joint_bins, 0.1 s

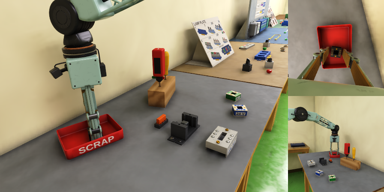R joints -18 76 33 0 71 -41, 1074 348 34, 0 0 -100, 86 -51 0, 62. Torso joints 161. Base. Camera 576 678 393, 59 -70 -41, -78 -63 -6

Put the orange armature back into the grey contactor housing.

128 125 130 128 129 128 90 128 128 128 128
